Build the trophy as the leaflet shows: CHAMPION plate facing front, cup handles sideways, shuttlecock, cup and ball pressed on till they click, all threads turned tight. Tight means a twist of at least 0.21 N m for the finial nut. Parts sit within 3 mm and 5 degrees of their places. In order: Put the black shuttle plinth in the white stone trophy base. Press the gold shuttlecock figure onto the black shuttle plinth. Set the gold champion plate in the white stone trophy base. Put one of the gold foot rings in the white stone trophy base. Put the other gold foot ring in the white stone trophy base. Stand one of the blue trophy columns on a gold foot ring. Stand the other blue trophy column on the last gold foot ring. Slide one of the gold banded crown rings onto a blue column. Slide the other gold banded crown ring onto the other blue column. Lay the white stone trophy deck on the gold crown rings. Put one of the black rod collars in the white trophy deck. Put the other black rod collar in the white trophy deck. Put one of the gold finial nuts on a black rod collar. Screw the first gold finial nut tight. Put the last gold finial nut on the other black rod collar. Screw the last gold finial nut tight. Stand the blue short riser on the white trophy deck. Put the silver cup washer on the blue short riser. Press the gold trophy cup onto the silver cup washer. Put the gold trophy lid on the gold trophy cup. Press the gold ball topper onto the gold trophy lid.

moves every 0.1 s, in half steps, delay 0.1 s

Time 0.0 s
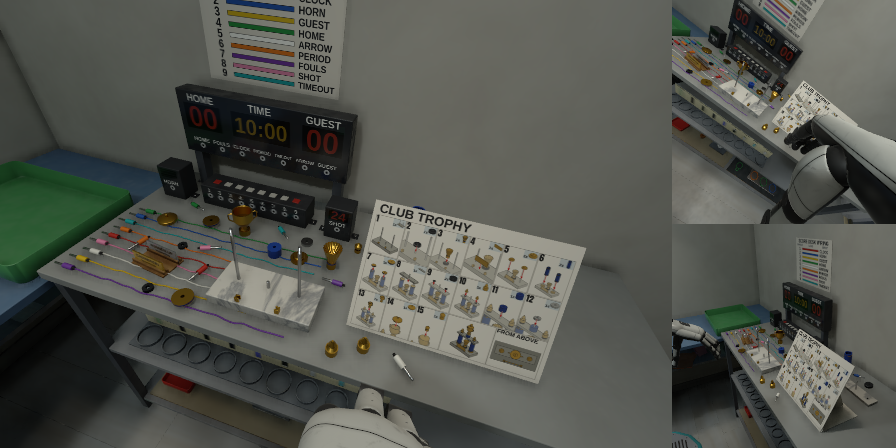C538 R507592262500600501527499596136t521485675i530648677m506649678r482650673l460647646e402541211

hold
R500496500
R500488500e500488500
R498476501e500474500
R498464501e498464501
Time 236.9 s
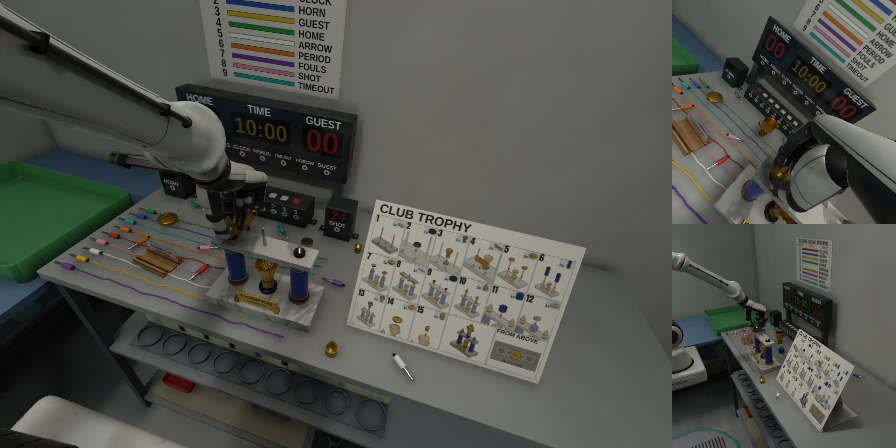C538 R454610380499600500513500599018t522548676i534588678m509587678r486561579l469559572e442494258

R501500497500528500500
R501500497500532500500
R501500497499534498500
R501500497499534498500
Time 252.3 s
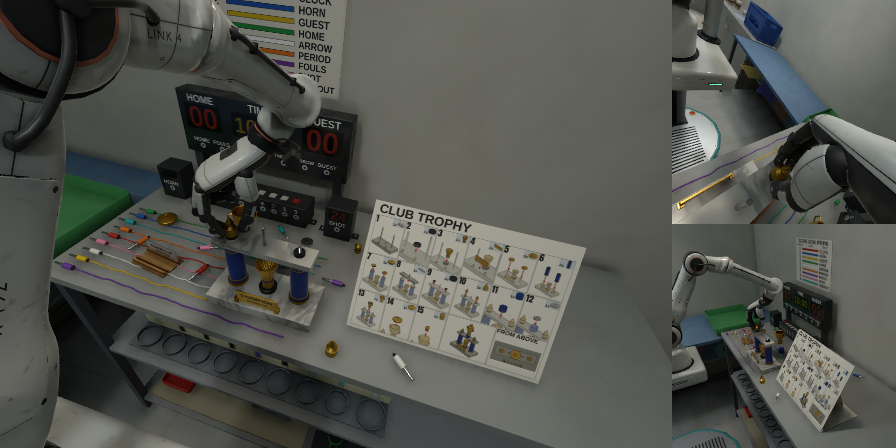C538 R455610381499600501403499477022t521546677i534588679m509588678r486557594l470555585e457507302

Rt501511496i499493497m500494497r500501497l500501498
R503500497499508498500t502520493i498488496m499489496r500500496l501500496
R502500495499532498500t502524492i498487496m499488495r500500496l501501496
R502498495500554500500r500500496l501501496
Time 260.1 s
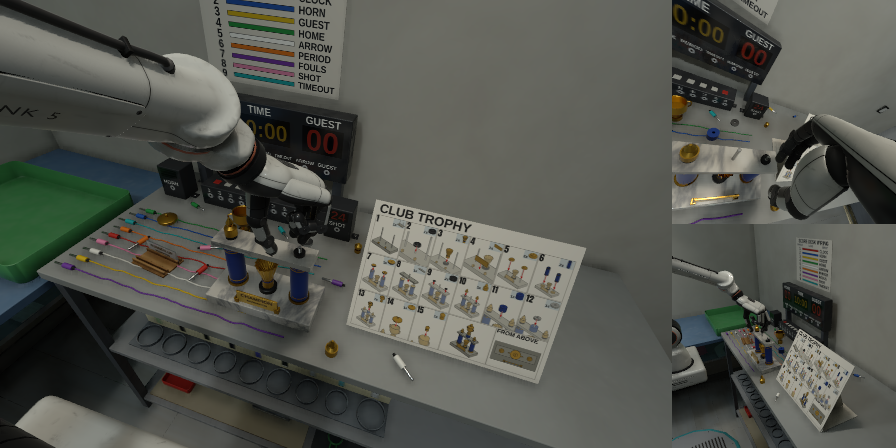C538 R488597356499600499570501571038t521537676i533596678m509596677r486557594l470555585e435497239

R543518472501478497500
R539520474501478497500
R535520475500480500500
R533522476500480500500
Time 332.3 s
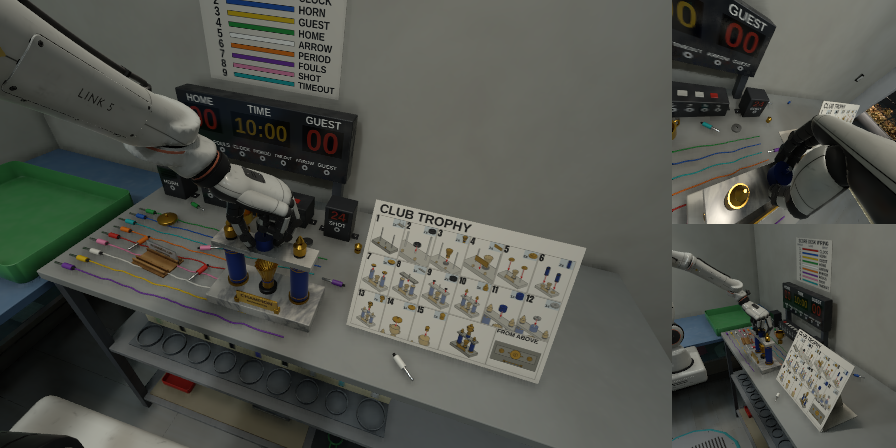C538 R473612375499600502592500540034t521537677i534593678m508591677r485561579l469560572e443495267

R500496500t500498500i500503500m500503500
R500484500t500491500i500509500m500509500r500500504l501498504
R501472497t500493500i500508500m500509500r500498505l500498504
R501460497t500496500r500497510l501497508
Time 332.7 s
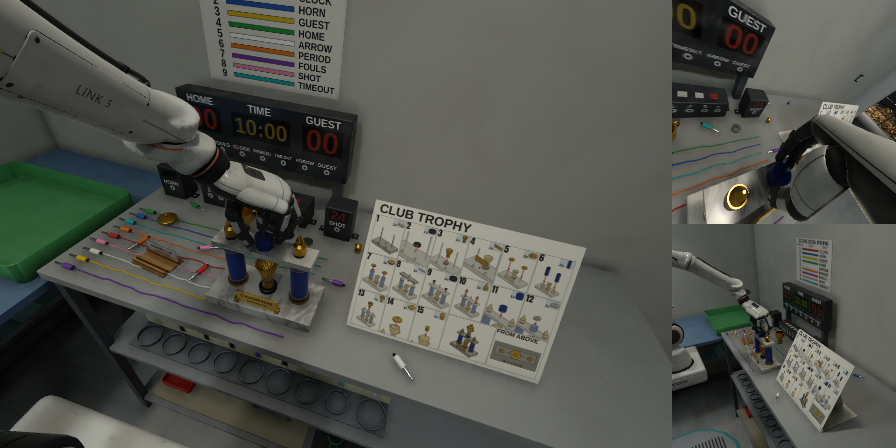C538 R473610375499600502592500540045t521532677i534599678m508598677r485560582l469559574e443495266

R500454500l501499504
R500454500r500500505l501500502
R501460497r500500503l500500502
R502476499r500500503
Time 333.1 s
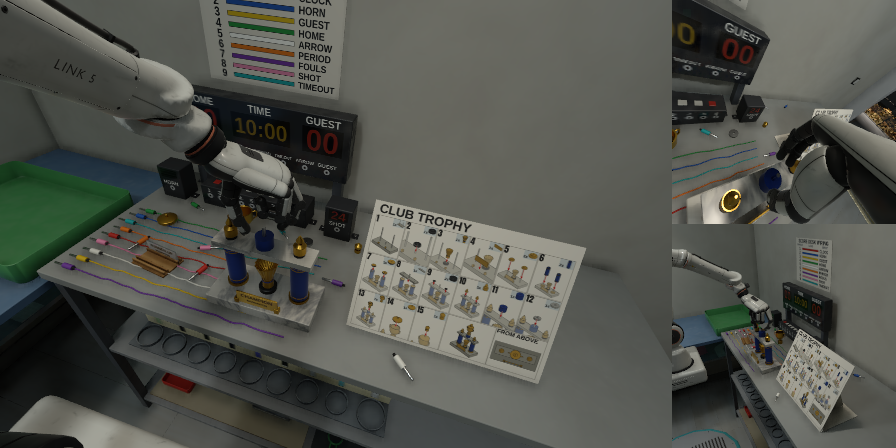C538 R473600375499600502592500540051t521530677i534603678m508602678r486558590l469557579e442494262

Rr500500503l500500502
Rr500500502l501500502
Rl501500502
hold
Rt500495501i499507501m500495497l501499502
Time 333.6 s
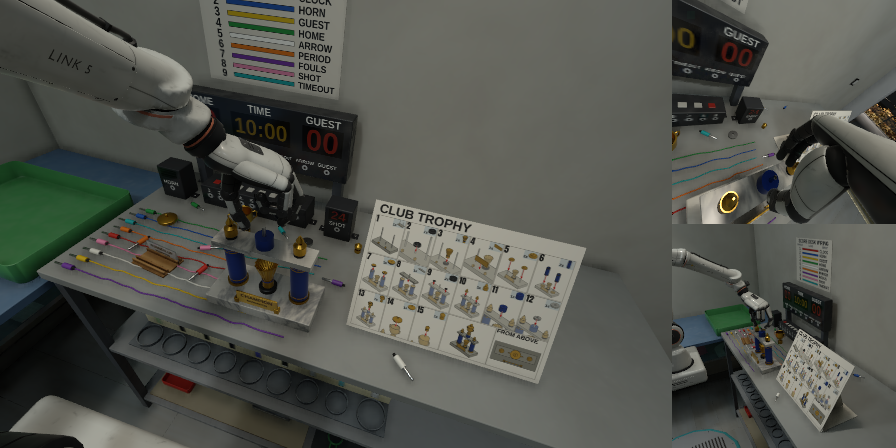C538 R473599375499600502592500540051t521530677i534603678m508602678r486558593l469557583e442494261

Rt500481503i496522503m499476482
Rt501467501i493531501m499463456
Rt501463498i493536497m500467444
Rt501472496i492525495m501484453
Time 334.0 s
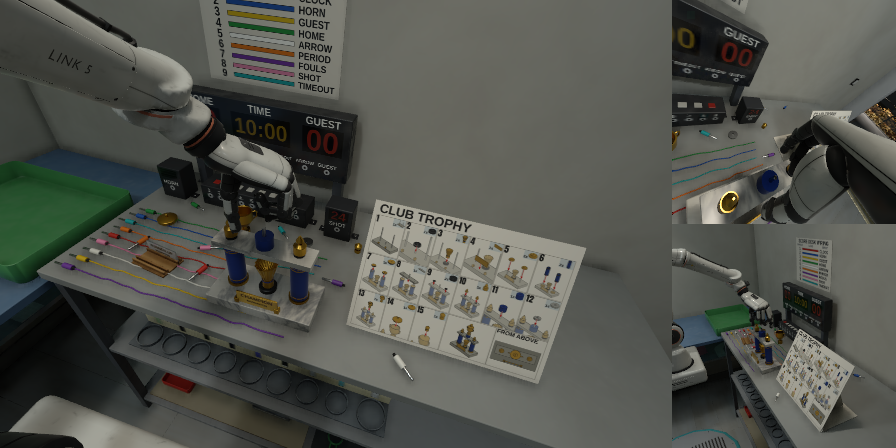C538 R473599375499600502592500540072t521506679i528629681m507570645r486557594l470556584e442494261

hold
Rm501498491
Rm501501494
hold
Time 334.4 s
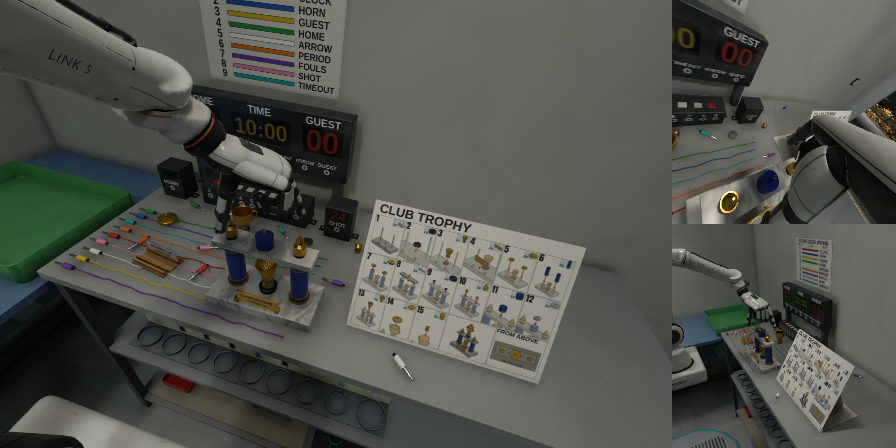C538 R473599375499600502592500540098t522485675i522648676m509560610r486557594l470556584e442494261

R501494502500504500500t499509501i499489502
R504482511503512501500t499515501i499483502
R510476524503518503500t500516501i500483501
R515484537505522502500t500512500i500488500
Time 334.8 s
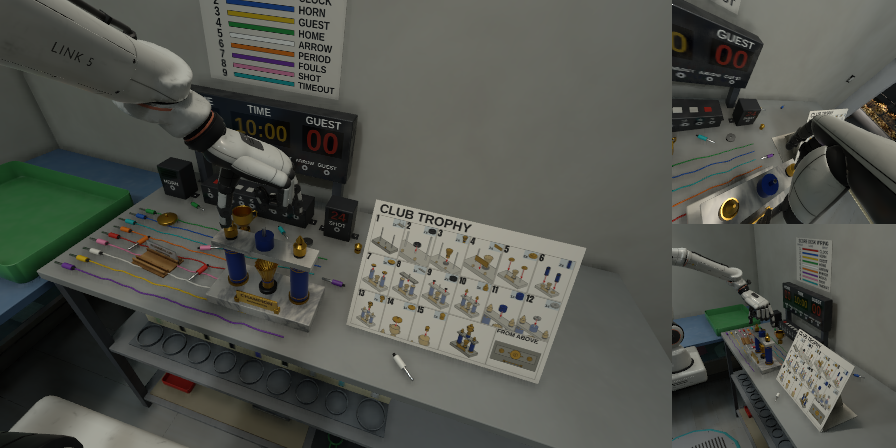C538 R474596377498600503594500534081t521496677i521635678m509562606r486557594l470556584e442494262

R516496545505526502500t500512500i500488500
R516502550505526502500t500514500i500487500
R516506552507524501500t500513500i500487500
R516508550506524500500t500511499i500488492
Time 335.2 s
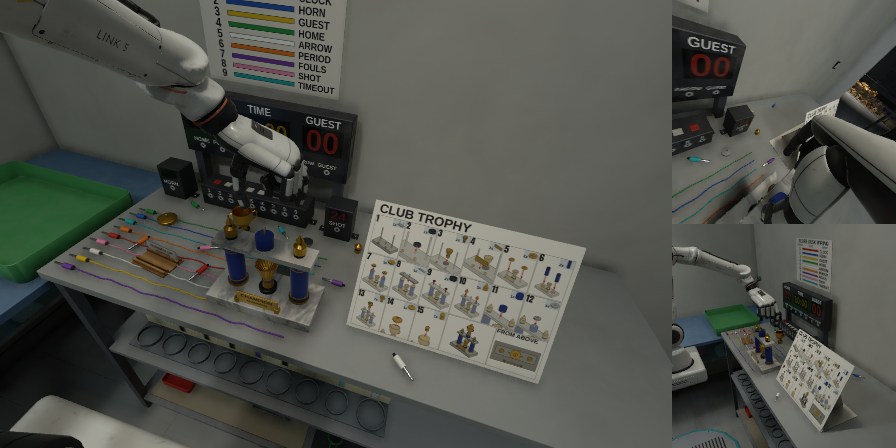C538 R477595387497600507599502516057t521512677i521618678m509562606r486557594l470556584e443495274

R517510547506526500500t500509495i500488485
R514514546507526501500t500509488i502488480
R514520546507526501500t501509483i501497491
R514522546508526499500t500504489i501497493
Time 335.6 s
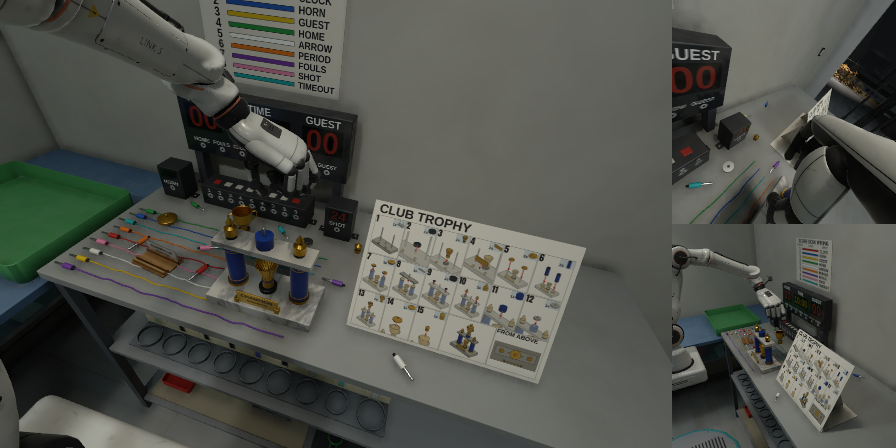C538 R481598399498599512600502496035t522526669i523601660m509562606r486557594l470556584e444499288

R515526543508526499500t501504490
R511530539508524499500t500502498i500499500m500500499
R512534534508524499500t501507497i501496500m500500497r500500498l500500498
R509536533508526499500t501502497i500499499m499500500r500499500l500500501
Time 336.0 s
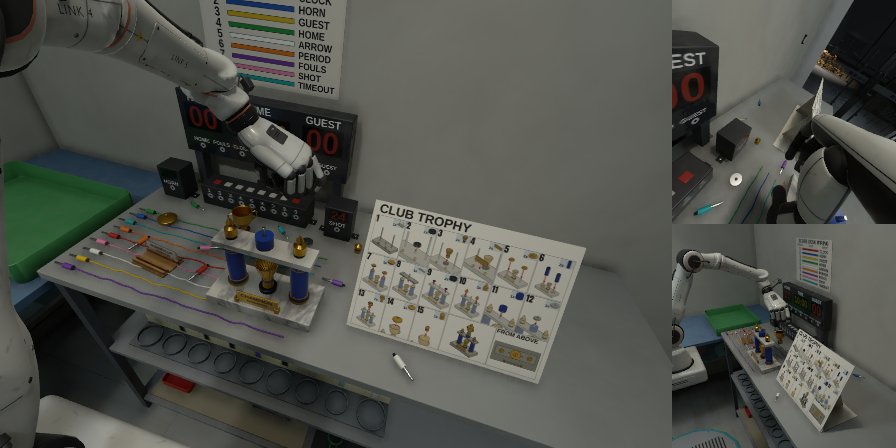C538 R484605409502599517597502476029t522531657i523601658m509562605r486557594l470556584e444505302

R510540530508526499500t500503500i500497498m500500499r500500499l500500499
R509544527506524500500t501499498i500502499m500500502r500500501l500500501
R507546523506524498500t500500499i500501500m500500501
R506546519507524497500
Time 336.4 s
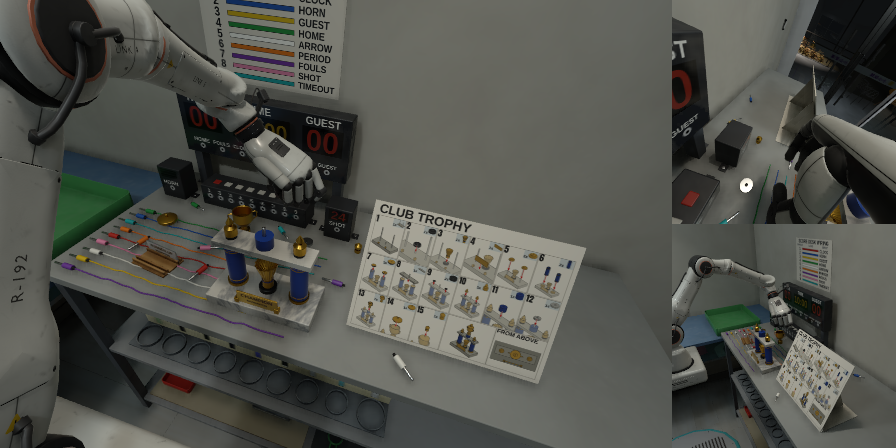C538 R486614416506598521590503457025t523534656i524599656m509562605r486557593l469556584e445513314

R505550517507526497500
R503552514507526497500
R503552512507524497500
R503550507507524497500
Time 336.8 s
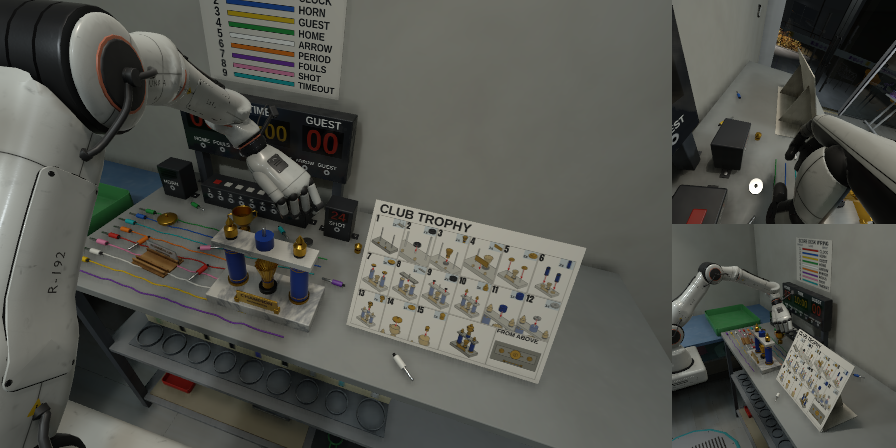C538 R487626420513596523580503440026t523534655i524599656m509562606r486557593l469556584e445523325

R502552506506526498500
R500552504506524498500
R499554503506524498500
R500550500505524496500
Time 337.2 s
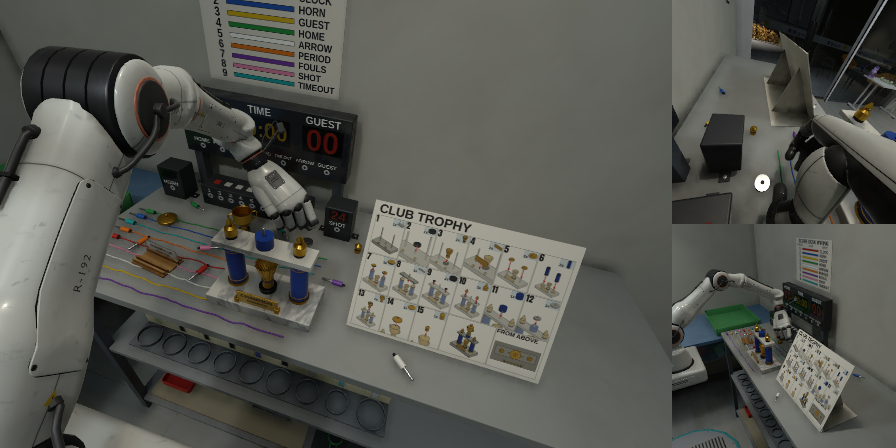C538 R487638422520595524567504426026t523534655i524599656m509562606r486557593l469556584e445533333

R500542500505518496500
R500534500504510499500
R501522497
hold
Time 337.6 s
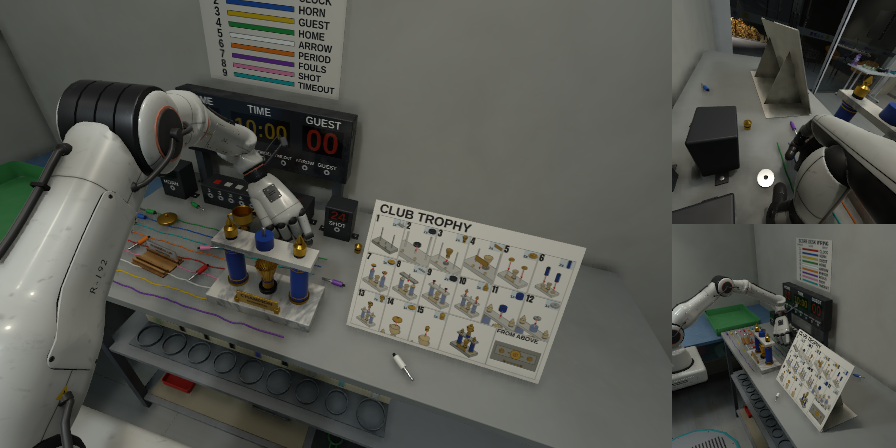C538 R487647422525594523558505418026t523534655i524599656m509562606r486557593l469556584e445541338

R501500497
hold
hold
R516502509
R531510518
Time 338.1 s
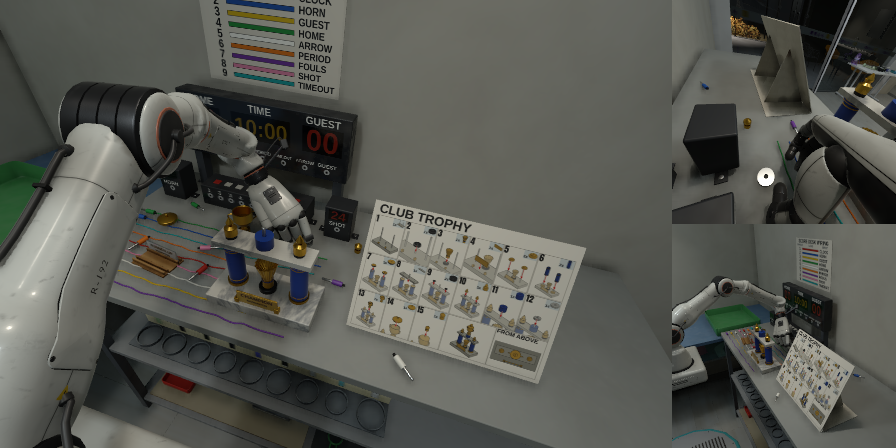C538 R487648422525594524558505419026t523534655i524599656m509562606r486557593l469556584e445542338

R530530516
R519544510
R508546503
R504542500
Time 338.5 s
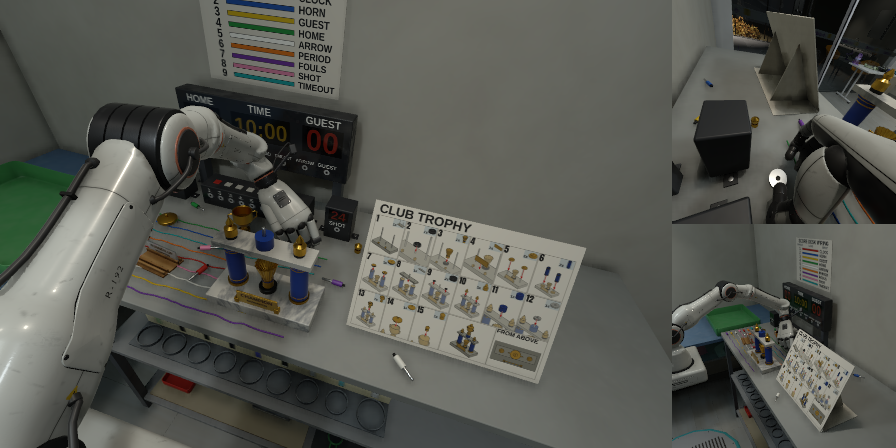C538 R493654426525594523558505419026t523534655i524599656m509562606r486557593l469556584e448549342

R502534499
R501522497
R499510498
R499508498501500502500
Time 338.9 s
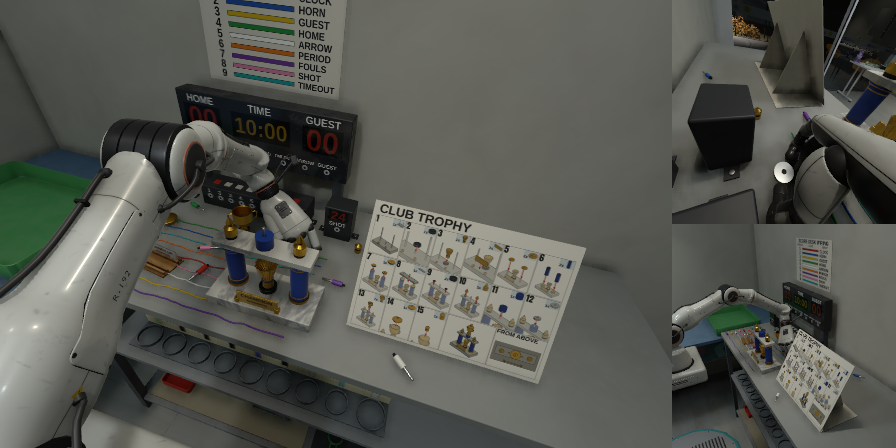C538 R494661426525594523558505419025t523534655i524599655m509562606r486557593l469556584e448554343

Ri499501502
hold
Rt501504500i500500502
R499506498t501506500i500497502
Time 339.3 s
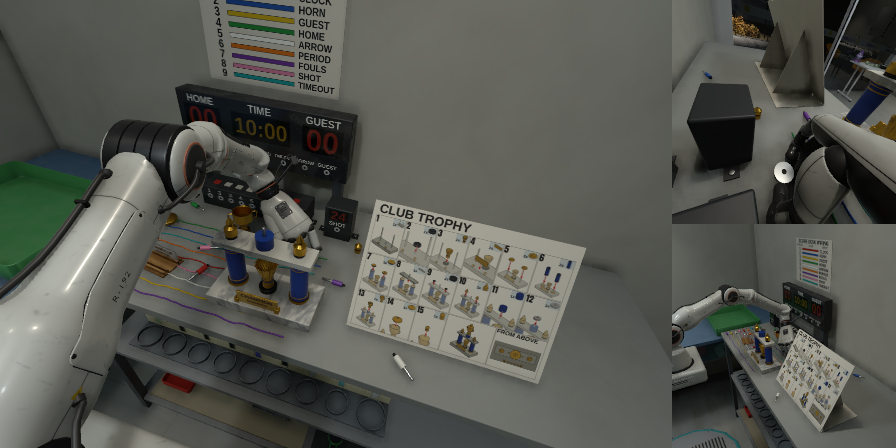C538 R494661426525594523558505418025t523534654i524599655m509562606r486557593l469556584e448554343

hold
Ri500497502
Rt500502500i500497502
R499506498i500497502
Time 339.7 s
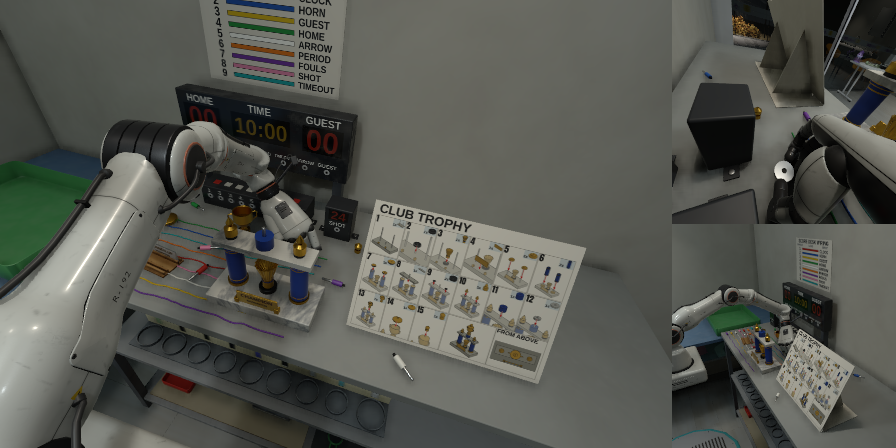C538 R494661426525594523558505418018t524540655i525595655m509562606r486557593l469556584e448554343

Rt500502500i500497501
Rt500498500i500501501l501500500
Rt500500499i500499500m500500498r500500499l501500499
Rt500503499i500497500m500499495r500500496l501501496
Rt500504499i500496500
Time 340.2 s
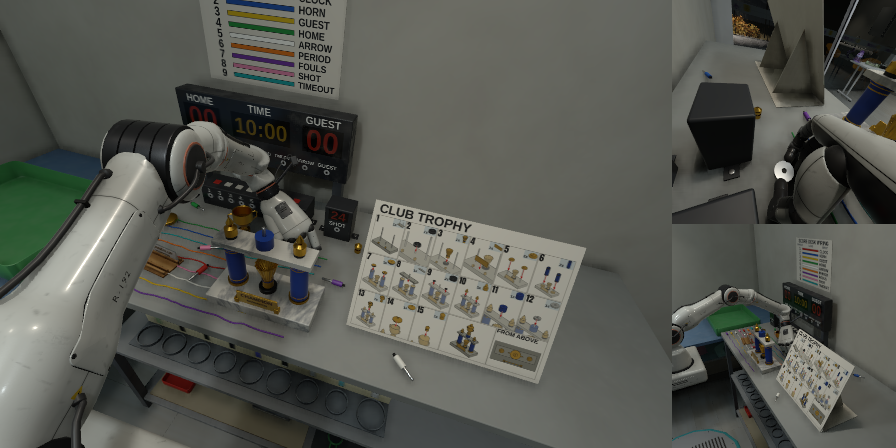C538 R493661426525594523558505418017t524540654i525593655m509562604r486557593l470556584e448554343

Rt500505499i500496500m500500495r500500496l501501496
Ri500496500m500500495r500500496l501501497
Rr500501496l501501497
Ri500496500m500500496r500501496l500501497
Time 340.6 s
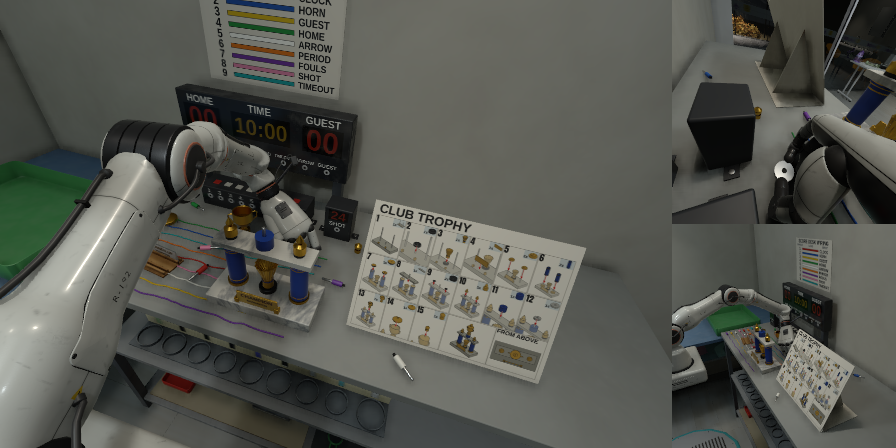C538 R494661426525594523558505418014t524541654i525592655m509562598r486557587l470557579e448554343

Rt501505499m500500496r500501496l500501497
Ri501495500m500500496r500501496l500501497
Rm501500496r500501496l500501497
hold
